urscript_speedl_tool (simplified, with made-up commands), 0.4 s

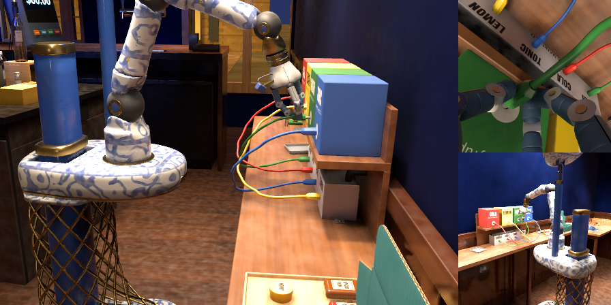R 190 255 1215, 36 93 5, -14 0 99, 9, tips 0 -28 145, 5 2 147, -4 -1 146. Base. Camera 503, 0 29 96, 100 -1 0

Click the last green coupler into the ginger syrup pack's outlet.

speedl(in_tool([-0.019, -0.005, 0.009, 0.00, 0.00, 0.00]), a=5)
rq_move(203)
set_thumb([0.000, 0.007, -0.005])
set_index([-0.006, -0.005, -0.012])
set_middle([0.008, -0.004, -0.012])
set_base([0.000, 0.000, 0.000])
